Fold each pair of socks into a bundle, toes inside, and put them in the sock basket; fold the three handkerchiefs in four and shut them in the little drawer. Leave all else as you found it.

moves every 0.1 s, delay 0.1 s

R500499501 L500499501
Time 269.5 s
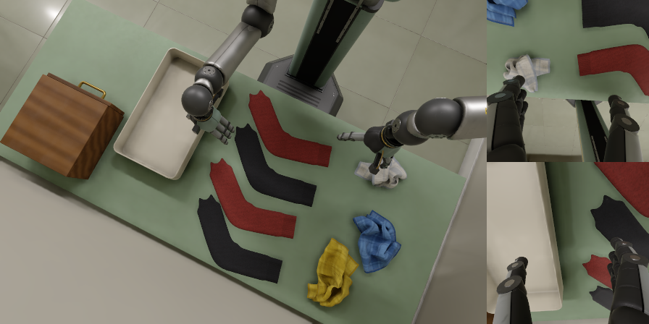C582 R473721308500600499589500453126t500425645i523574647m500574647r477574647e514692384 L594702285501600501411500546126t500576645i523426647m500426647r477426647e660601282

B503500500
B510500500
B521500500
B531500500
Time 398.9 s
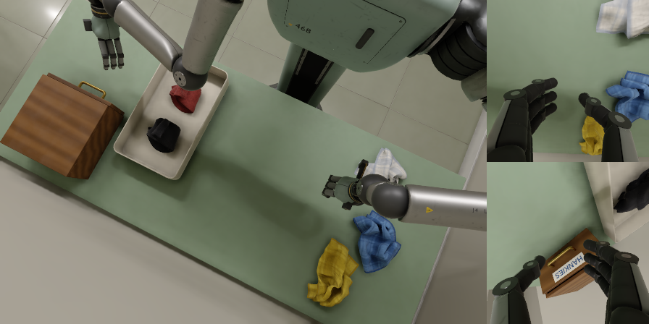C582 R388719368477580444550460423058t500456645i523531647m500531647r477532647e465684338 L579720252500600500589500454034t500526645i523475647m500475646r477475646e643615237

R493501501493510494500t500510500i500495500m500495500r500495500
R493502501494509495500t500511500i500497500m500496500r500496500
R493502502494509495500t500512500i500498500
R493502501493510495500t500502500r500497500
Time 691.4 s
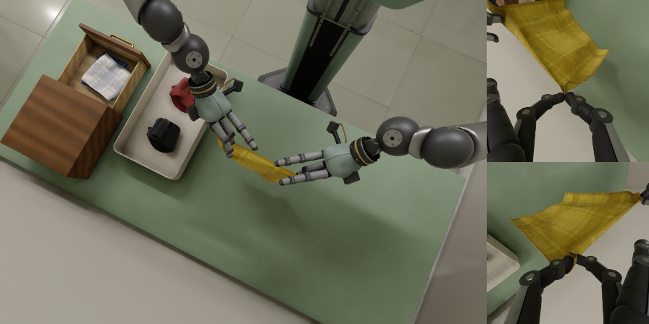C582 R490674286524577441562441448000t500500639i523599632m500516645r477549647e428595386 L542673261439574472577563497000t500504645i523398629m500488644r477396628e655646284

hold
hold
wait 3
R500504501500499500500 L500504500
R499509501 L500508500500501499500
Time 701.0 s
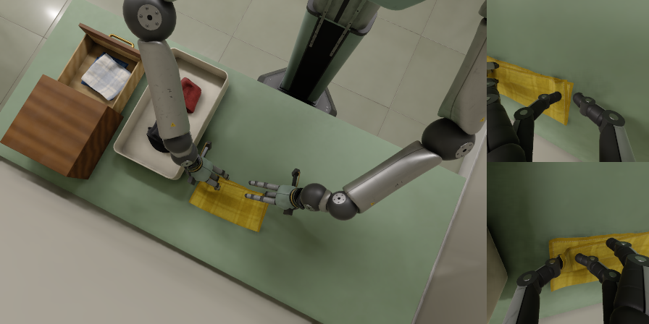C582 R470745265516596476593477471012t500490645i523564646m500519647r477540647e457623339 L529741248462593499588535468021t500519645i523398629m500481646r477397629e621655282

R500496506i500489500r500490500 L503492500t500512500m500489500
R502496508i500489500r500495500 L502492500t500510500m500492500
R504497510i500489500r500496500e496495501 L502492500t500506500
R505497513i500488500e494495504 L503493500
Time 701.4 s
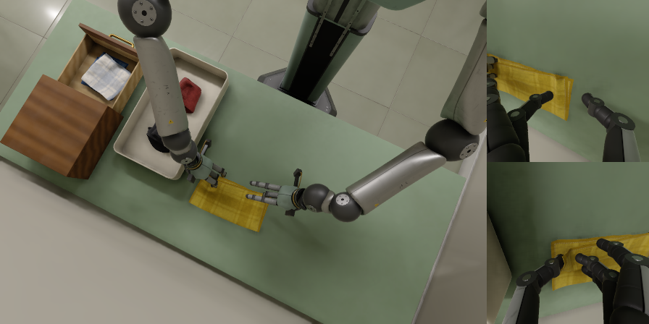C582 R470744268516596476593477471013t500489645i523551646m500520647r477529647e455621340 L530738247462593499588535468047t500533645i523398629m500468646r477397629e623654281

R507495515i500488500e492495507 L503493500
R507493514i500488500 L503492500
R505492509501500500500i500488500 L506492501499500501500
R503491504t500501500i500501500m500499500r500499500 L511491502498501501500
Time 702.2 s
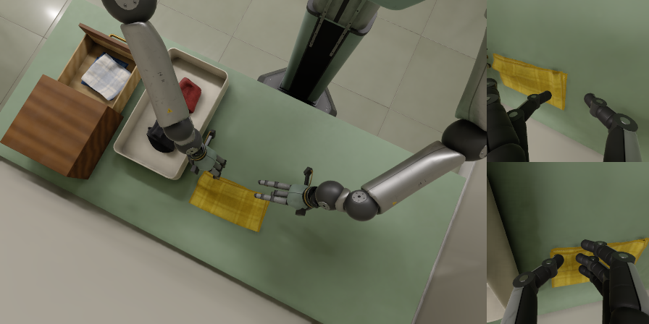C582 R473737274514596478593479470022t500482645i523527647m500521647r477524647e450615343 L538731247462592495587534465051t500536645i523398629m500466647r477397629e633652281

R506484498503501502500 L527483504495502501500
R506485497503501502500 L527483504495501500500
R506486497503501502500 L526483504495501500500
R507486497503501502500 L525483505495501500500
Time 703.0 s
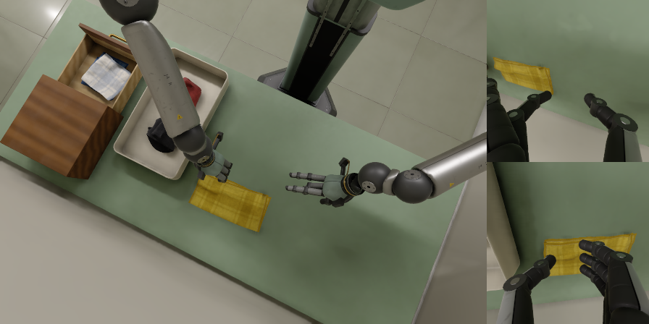C582 R479726270508599486593487466037t500472645i523526647m500526647r477526647e454608336 L561716250462591482586528457051t500536645i523398629m500466647r477397629e660644285

R509487486503501502500 L526483506495501499500
R509487483503501503500 L526483506495500499500
R509489483503501503500 L526484506495500499500
R509489481503501502500 L526484507494500499500
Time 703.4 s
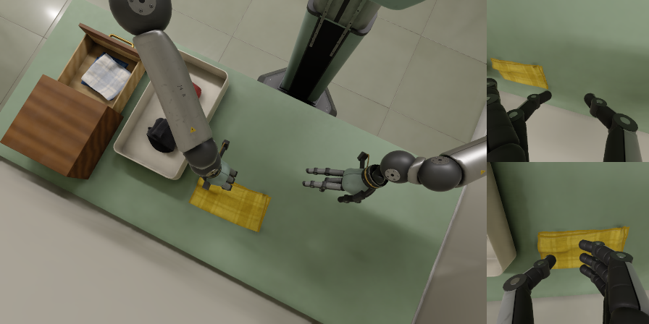C582 R483720264505599491593492464037t500472645i523526647m500526647r477526647e461605329 L573709252463590475586523455051t500536645i523398629m500466647r477397629e672635288

R510489479503501502500 L526484507494501499500
R511489477502501502500 L525484507495501499500
R510491478502501502500 L524485507495500499500
R509492480503500502500 L521486507495500499500
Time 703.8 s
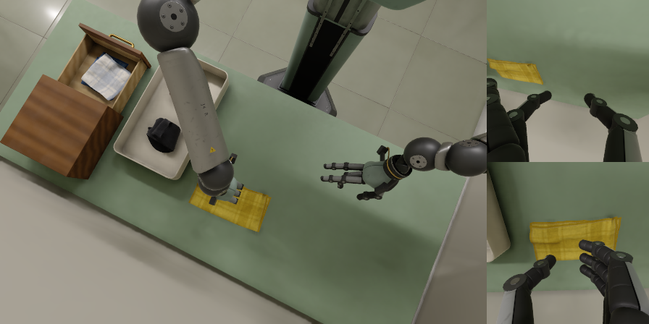C582 R487716254502600495593497463037t500472645i523526647m500526647r477526647e474605321 L584702254464588468586518452051t500536645i523398629m500466647r477397629e683623292

R507493484502500502500 L517488506496500499500
R506494488 L512492504498500499500
R502497495500500501500 L506496503499501499500
hold
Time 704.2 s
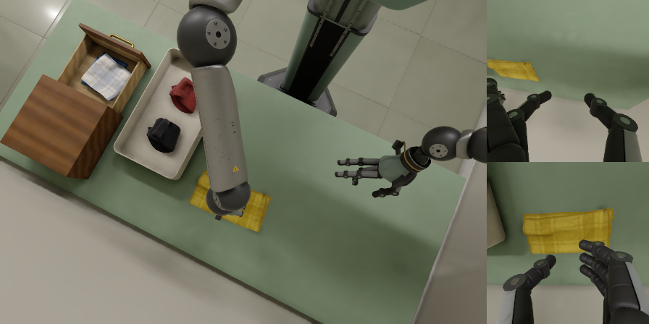C582 R491713246499600498593500462037t500472645i523526647m500526647r477526647e488607315 L592698256466586463586514452051t500536645i523398629m500466647r477397629e689612294

hold
hold
hold
hold
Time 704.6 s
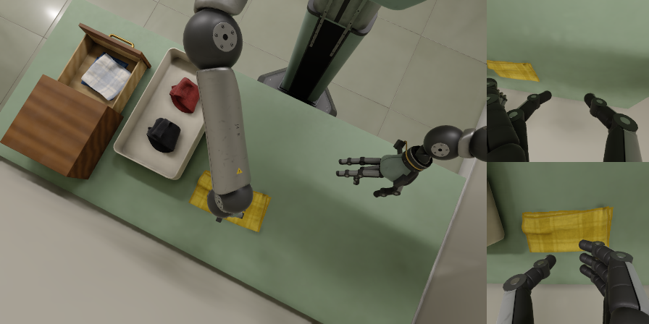C582 R490713245499600498593500462037t500472645i523526647m500526647r477526647e490607314 L592697256466586463586513451051t500536645i523398629m500466647r477397629e690611294

hold
R499499503 L499499502
hold
hold
hold
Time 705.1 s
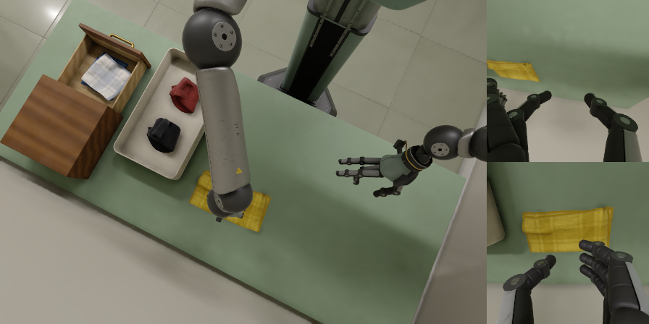C582 R490713245499600498593501462037t500472645i523526647m500526647r477526647e489607314 L592697256466586463586513451051t500536645i523398629m500466647r477397629e690611294

hold
R500500503 L500500501
R500506503e504508499 L500506501e499507499
R500514503e505516499 L500514502e499515499
R500521502e507523499 L499520501e499521500
R499520501e507523499 L499520501e499521500
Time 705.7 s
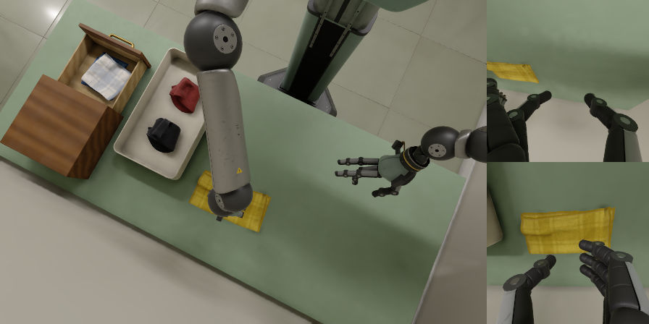C582 R491717246499600498593501462037t500472645i523526647m500526647r477526647e490610314 L592701256466587463586513451051t500536645i523398629m500466647r477397629e690614294

R500517502e505521499 L500517502e500519500
R500516503e504520499 L500516502e500518500
R500514503e503518499 L500515502e500517499
R499515502e503518499 L500515501e500518499
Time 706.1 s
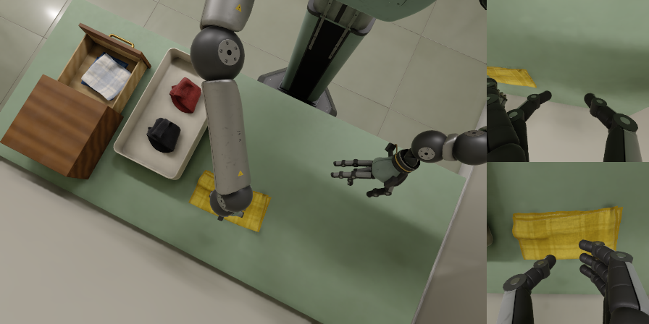C582 R491726246499600499593501462037t500472645i523526647m500526647r477526647e491619314 L592709256466586463586513451051t500536645i523398629m500466647r477397629e689622294

R499517502e503520499 L500517501e500520500
R500517502e504520499 L500517501e499520500
R500516503e503519499 L499516501e499519499
R500515503e504519499 L499516502e499519499
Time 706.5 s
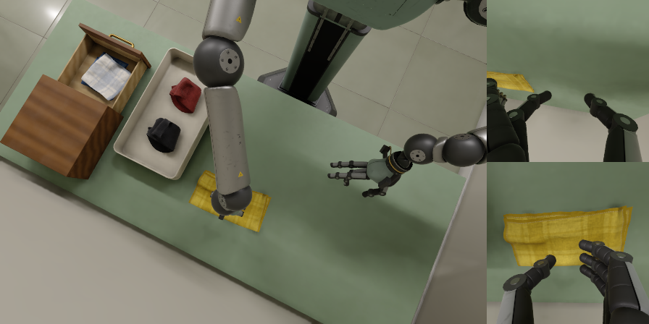C582 R490733245499600498593501462037t500472645i523526647m500526647r477526647e491626314 L592717256466586463586513451051t500536645i523398629m500466647r477397629e689630294

R500514502e504518499 L500514502e500517500
R500514502e503517499 L500514502e500517499
R500509502e499513499 L500509501e500515499
Re499506499 L500503501
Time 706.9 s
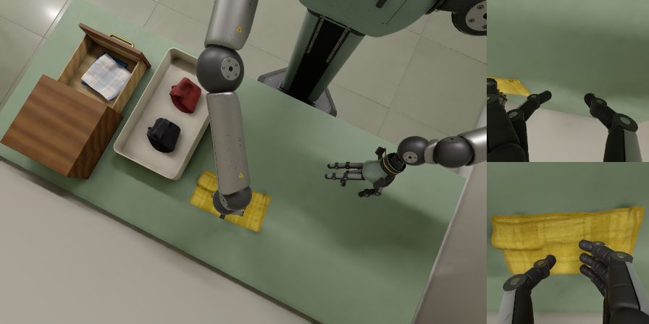C582 R491740246499600498593501462037t500472645i523526647m500526647r477526647e490634314 L592724256466586463586513451051t500536645i523398629m500466647r477397629e689637294

R499499502
hold
hold
hold
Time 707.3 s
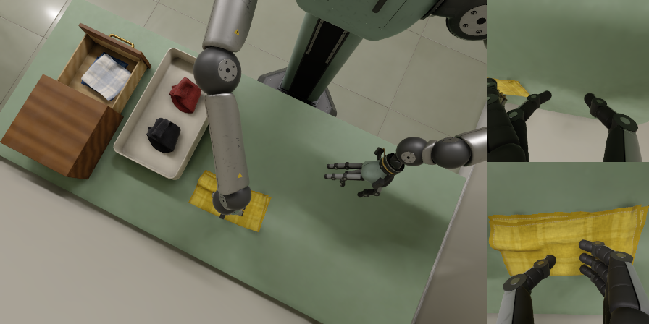C582 R490741245499600498593501462037t500472645i523526647m500526647r477526647e489634314 L592725256466586463586513451051t500536645i523398629m500466647r477397629e690639294

R500502502500501500500t500498500i500502500m500502500r500502500
R500504501i500503500m500503500r500503500
R500504500500501499500t500498500
R500504500501501499500
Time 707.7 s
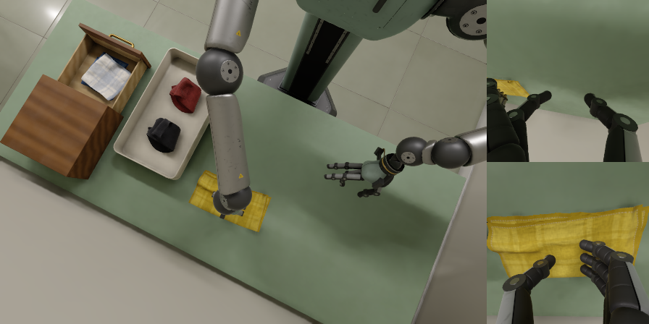C582 R490742245499600499592501461040t500471645i523527647m500528647r477528647e490636314 L592725256466586463586513451051t500536645i523398629m500466647r477397629e690639294

R500505501
R501504502500501500500
R500501502
hold
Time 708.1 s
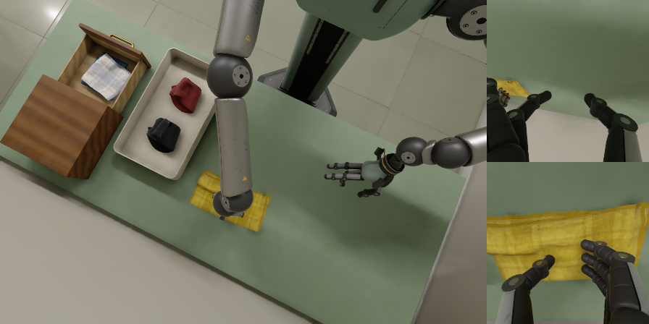C582 R491745245500600500592500460042t500470645i523529647m500529647r477529647e495639314 L592725256466586463586513451051t500536645i523398629m500466647r477397629e690639294

hold
hold
R500502502
R500504502
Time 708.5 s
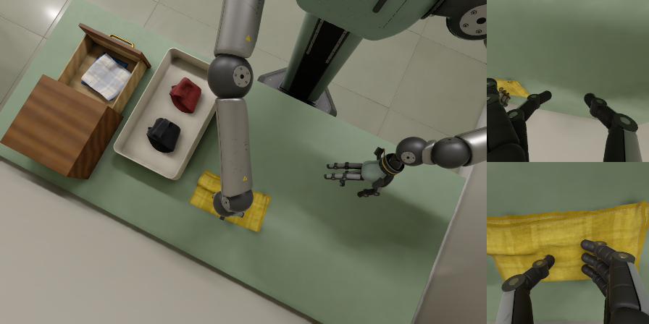C582 R491745245500600500592500460042t500470645i523529647m500529647r477529647e495639314 L592725256466586463586513451051t500536645i523398629m500466647r477397629e690639294

R500504503
R499503503
R499504502
R500503502
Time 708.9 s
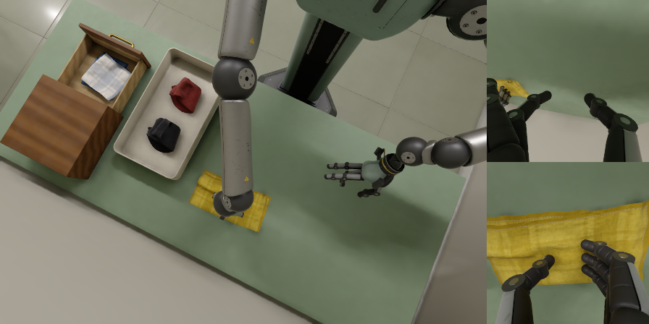C582 R490747245500600500592500460042t500470645i523529647m500529647r477529647e497642314 L592725256466586463586513451051t500536645i523398629m500466647r477397629e690639294

R500503503
Ri500501500
Rr500501500
hold
Rt500502500i500499501m500499500r500498500
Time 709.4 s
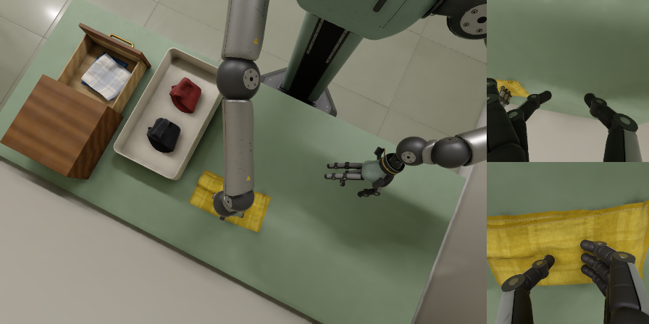C582 R491747244500600499592500460042t500469645i523528646m500529646r477529647e499643314 L592725256466586463586513451051t500536645i523398629m500466647r477397629e690639294

Rt500505500i500496500m500495500r500495500
hold
Rt500505500i500496500r500495500
R500502504t500505500i500496500m500496500r500495500
Rt500505500i500496500m500496500r500495500
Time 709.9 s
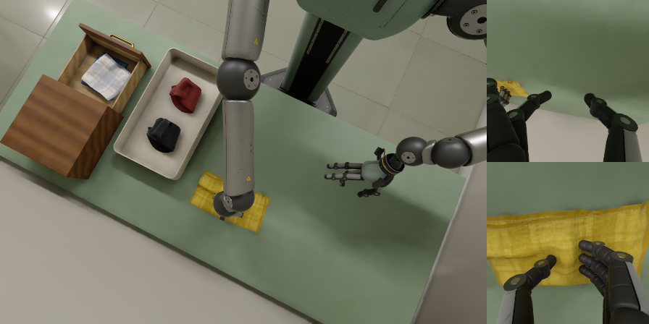C582 R491747244500600499592500460034t500473645i523525646m500525646r477524646e500643314 L592725256466586463586513451051t500536645i523398629m500466647r477397629e690639294

Rt500505500i500496500m500496500r500495500
Rt500505500i500496500m500496500r500495500
Rt500505500m500496500r500495500
Rt500505500i500496500m500496500r500495500
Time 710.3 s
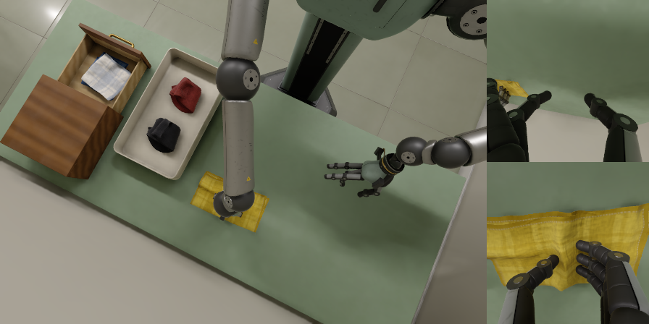C582 R490747244499600499592500460026t500477645i523521646m500521646r477519646e499643314 L592725256466586463586513451051t500536645i523398629m500466647r477397629e690639294

Rt500505500m500496500r500495500
Rt500505500i500496500m500496500r500495500
Rt500505500m500496500r500495500
Rt500505500i500496500m500496500
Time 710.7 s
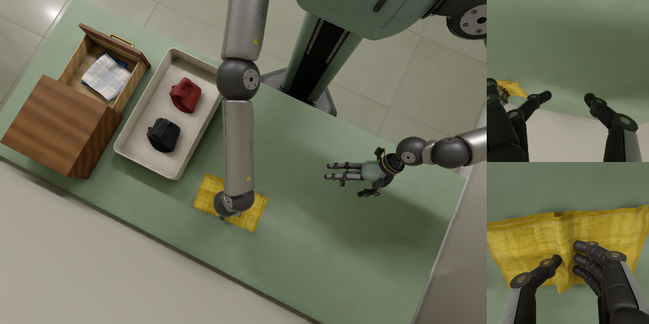C582 R490747244499600499592500460017t500482645i523517646m500516646r477513647e499643314 L592725256466586463586513451051t500536645i523398629m500466647r477397629e690639294

Rt500504500m500496500
Rt500504500i500496500m500496500
hold
Rt500499500i500499500m500501500
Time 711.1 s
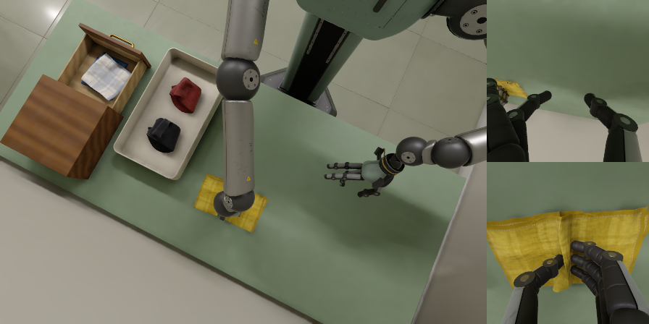C582 R490747244499600499592500460007t500487645i523513646m500512646r477510646e499643314 L592725256466586463586513451051t500536645i523398629m500466647r477397629e690639294

Rt500508497i500497499m500496499r500495498
Rt500516492i500493497m500492497r500490496
Rt500519491i500491497m500490497r500489496
Rt500514493i500494498m500492497r500493498
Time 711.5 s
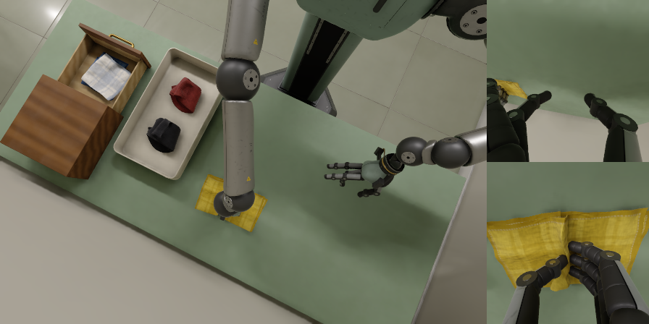C582 R491748244500600499592500460000t500492643i523508644m500510646r477504644e499643314 L592725256466586463586513451051t500536645i523398629m500466647r477397629e690639294

Rt500511494i500498499r500497499
Rt500509496i500501501m500493498r500500501
Rt500506498i500502502m500494499r500501501
Rt500505498i500503501m500495499r500502501
Rt500503499i500502501r500502501
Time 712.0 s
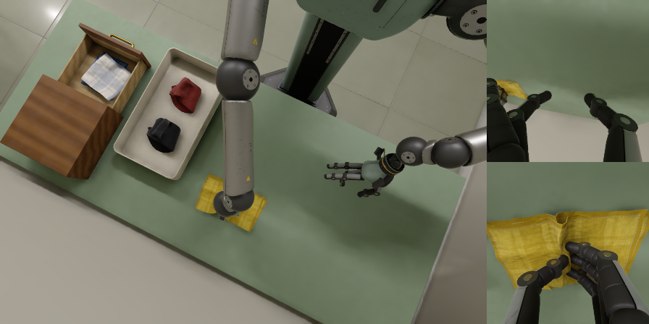C582 R490748244500600499592500460000t500493643i523506644m500511646r477502644e499643314 L592725256466586463586513451051t500536645i523398629m500466647r477397629e690639294

Rt500502500i500502501m500496500r500503501
Rt500501500i500503501m500497500
Rt500499500m500498500r500502501
Ri500502501r500502501
Rt500499501
Rm500499500
Rt500499501
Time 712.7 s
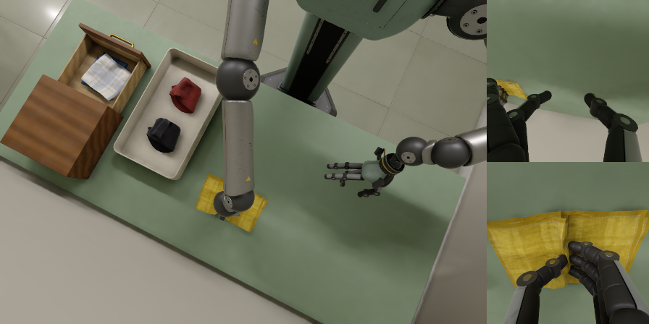C582 R491747244500600499592500460001t500491644i523510646m500510646r477506646e499643314 L592725256466586463586513451051t500536645i523398629m500466647r477397629e690639294

hold
Ri500502500
hold
Rt500511495i500502501m500490495r500501501
Rt500513493m500488494
hold
Rm500487494
Rt500511494r500501500
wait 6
R500498504
R500494504
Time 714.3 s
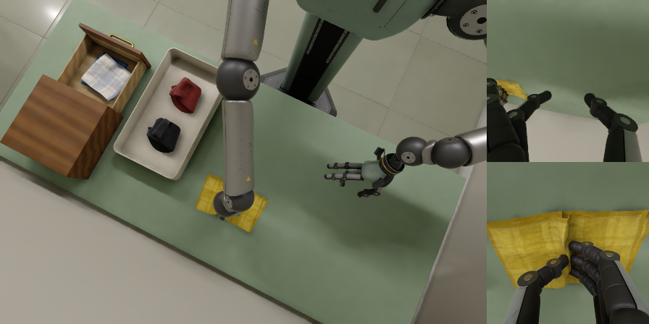C582 R491747244500600500592500460000t500493643i523511646m500510646r477506646e499643314 L592725256466586463586513451051t500536645i523398629m500466647r477397629e690639294

R500491504
R499489503
R500488503
R500489504
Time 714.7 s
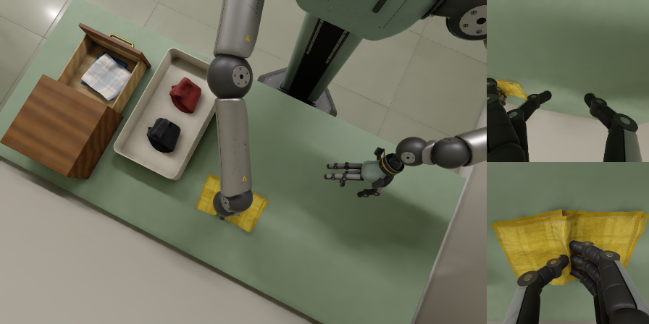C582 R491744245500600499592500460000t500493643i523511647m500510646r477506646e495640314 L592725256466586463586513451051t500536645i523398629m500466647r477397629e690639294

R500489503
R500489503
R500490503
R499490502
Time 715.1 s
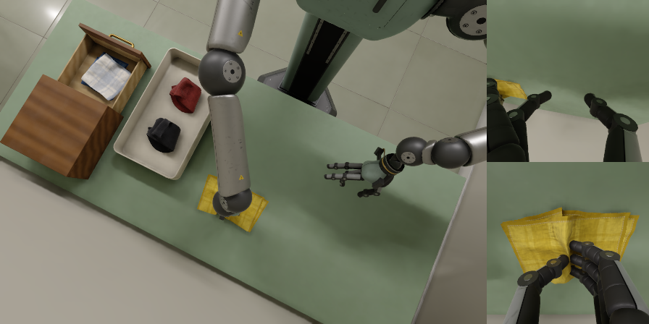C582 R491740245500600499592500460000t500493643i523511647m500510646r477506646e491635314 L592725256466586463586513451051t500536645i523398629m500466647r477397629e690639294

R500494502
R500497503
hold
hold
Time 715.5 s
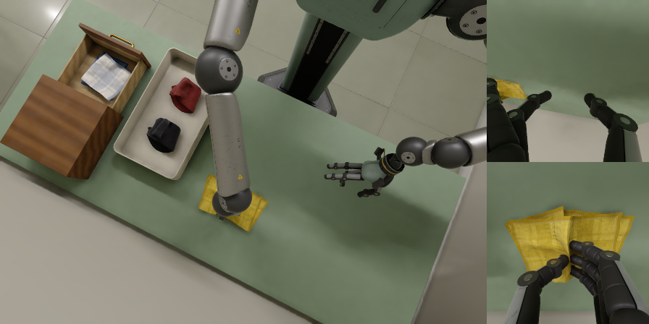C582 R491738245500600499592500460000t500493643i523511647m500510646r477506646e490633314 L592725256466586463586513451051t500536645i523398629m500466647r477397629e690639294

hold
R500500502
R500503502
R500506502
R500507502
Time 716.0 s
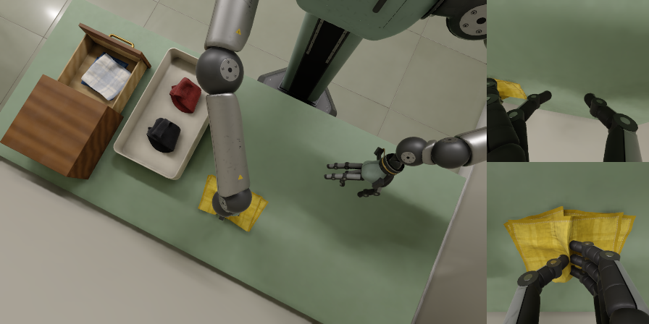C582 R491739245500600500592500460000t500493643i523511647m500510646r477506646e490634314 L592725256466586463586513451051t500536645i523398629m500466647r477397629e690639294

R500507502
R499506501
R499506502
R500507502
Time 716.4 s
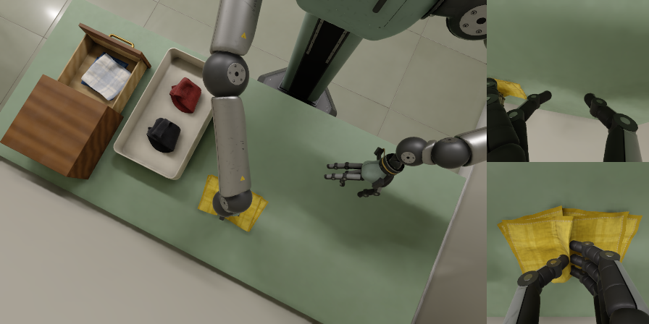C582 R491742245500600500592500460000t500493643i523511647m500510646r477506646e493637314 L592725256466586463586513451051t500536645i523398629m500466647r477397629e690639294

R500507502
R500506502
R499507503
R499507502
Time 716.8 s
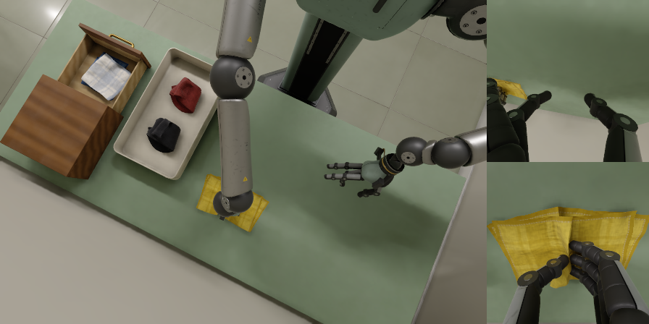C582 R491746245500600500592500460000t500493643i523511647m500510646r477506646e496641314 L592725256466586463586513451051t500536645i523398629m500466647r477397629e690639294

R500506502
hold
hold
hold
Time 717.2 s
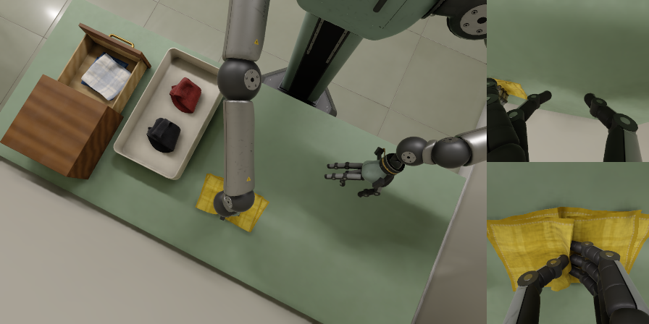C582 R491747244500600500592500460000t500493643i523510646m500510646r477506646e500644314 L593725256466586463586513451051t500536645i523398629m500466647r477397629e690639294

Rt500502499i500500501m500499500r500505500
R500502503t500489502i500504501m500504501r500509501
Rt500484502i500509501m500509501r500514501
Rt500478502i500515501m500514501r500515501
Rt500476501i500519501m500518501r500518500
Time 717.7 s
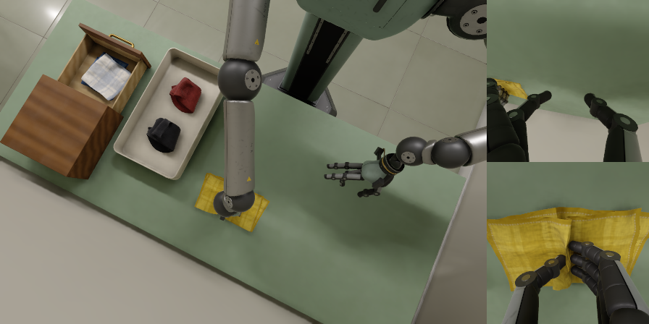C582 R491747244500600500592500460008t500488644i523512646m500513646r477513646e500644314 L592725256466586463586513451051t500536645i523398629m500466647r477397629e690639294

Rt500476500i500521500m500520500r500519500
Rt500480499i500519500m500518500r500517499
Rt500486499i500515500m500514500r500512500
Rt500500499i500503500m500503500r500502500
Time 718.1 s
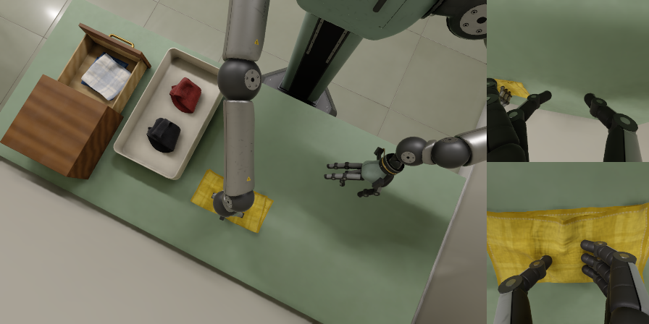C582 R490747244500600499592500460051t500463645i523531646m500531646r477532646e500644314 L592725256466586463586513451051t500536645i523398629m500466647r477397629e690639294

Rt500518498i500490500m500490500r500490500
Rt500530494i500483498m500484498r500483498
Rt500531491i500482497m500482497r500482497
Rt500522493i500486498m500486498r500486498
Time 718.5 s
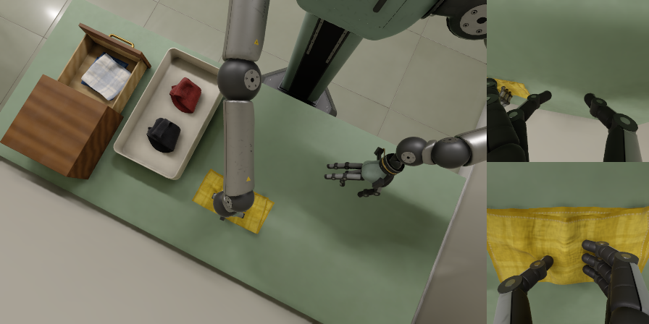C582 R491748244500600499592499460036t500473643i523527645m500527645r477528645e500644314 L593725256466586463586513451051t500536645i523398629m500466647r477397629e690639294

Rt500509498i500491499r500491499
Rt500499503i500496501m500497501r500496501
Rt500494505i500499502m500500502r500499502
Rt500493505i500501502r500501502
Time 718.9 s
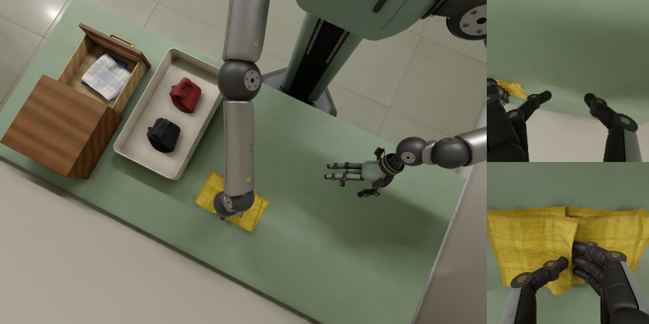C582 R491748244500600500592500460005t500491638i523513643m500514643r477514643e500644314 L592725256466586463586513451051t500536645i523398629m500466647r477397629e690639294

Rt500493504i500501502m500501502
hold
Rt500496502
Ri500502501r500501501
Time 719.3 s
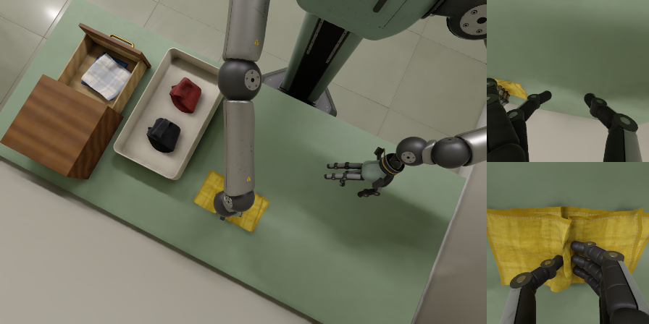C582 R491748244500600499592500460012t500484643i523513645m500513645r477514645e500644314 L592725256466586463586513451051t500536645i523398629m500466647r477397629e690639294

Rt500497501m500502501
Ri500502501r500501501
Rt500497501
Rr500502501
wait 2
Rt500496501i500503501m500503501r500503501
Rt500489502i500511502m500511502r500510502
Rt500479502i500523502m500523502r500522502
R500501504t500475501i500527501m500526501r500523501
Rt500478500i500525500m500525500r500524500
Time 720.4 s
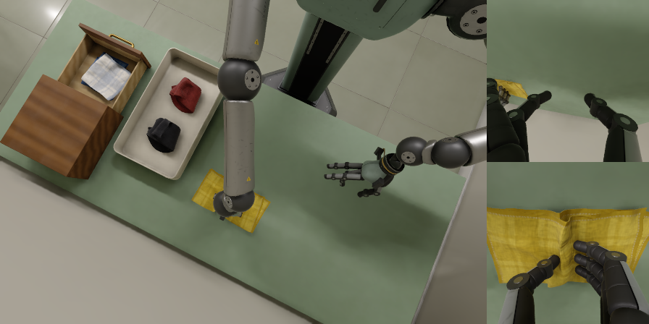C582 R490747244500600499592500460029t500475645i523521646m500521646r477521646e500644314 L592725256466586463586513451051t500536645i523398629m500466647r477397629e690639294

Ri500520499m500520499r500520499
Rt500493500i500515499m500515499r500516499
Rt500494500i500511500m500512499r500512499
Rt500494500
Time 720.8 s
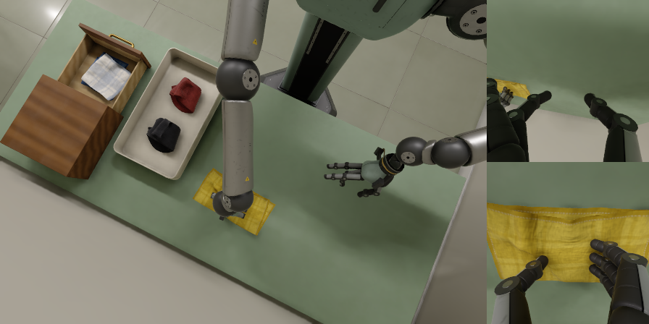C582 R490747244500600499592500460067t500459645i523544646m500544646r477544646e499644314 L592725256466586463586513451051t500536645i523398629m500466647r477397629e690639294

Rt500493500i500505500m500504500r500504500
Ri500504501m500497501r500496501
Rt500501500i500501501m500497501r500497501
Rt500507500i500496501m500494501r500494501
R500500504t500514499i500493501m500492501r500493501
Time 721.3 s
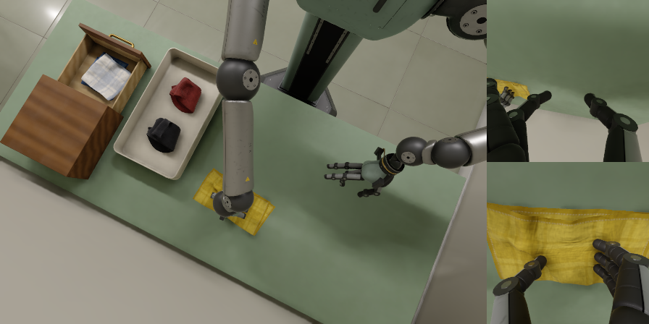C582 R490747244500600499592500460075t500457645i523546646m500549646r477549646e500644314 L592725256466586463586513451051t500536645i523398629m500466647r477397629e690639294

Rt500515498i500491500m500491500r500492500
Rt500510499i500492500m500492500r500493500
Ri500493500m500493500r500494500
Ri500495500m500494500r500495500
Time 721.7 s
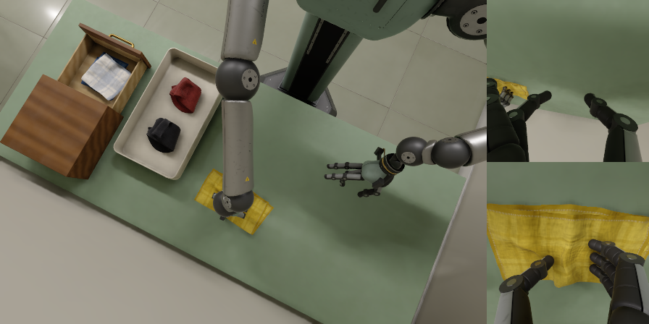C582 R491747244500600499592499460054t500470644i523539646m500542646r477542647e499643314 L592725256466586463586513451051t500536645i523398629m500466647r477397629e690639294

hold
R499499504t500500501i500497500r500497500
hold
R499498503m500498500
